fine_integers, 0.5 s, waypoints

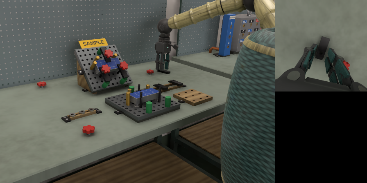R 882 -333 33, 0 1 -100, -20 98 1, 37. Base. Camera -259 804 489, 71 -60 -36, -63 -77 3
88182,-33325,3341,-3093,31246,89,3681,0,0,0

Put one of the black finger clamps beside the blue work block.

88200,-33435,2070,-3087,31232,95,3682,14,0,-5
